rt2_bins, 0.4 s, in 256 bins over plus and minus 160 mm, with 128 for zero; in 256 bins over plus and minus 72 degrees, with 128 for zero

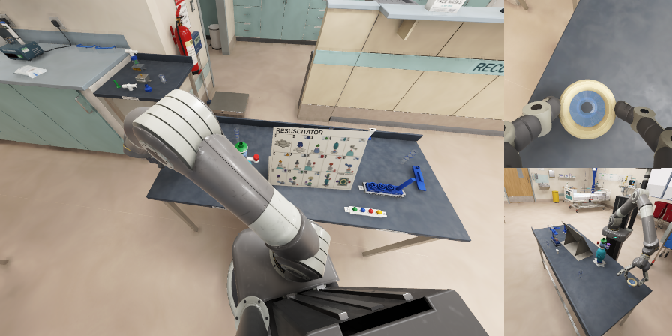R 596 424 116, 48 -1 -88, 2 -100 2, 61, tips 0 -44 175, 30 104 172, 0 40 177, -30 106 171. Base. Camera 10 142 781, 55 -12 -82, -21 -98 0

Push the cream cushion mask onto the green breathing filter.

0 123 76 183 128 128 151 178 128 128 128 128 126 129 128 128 128 128 126 129 128 128 128
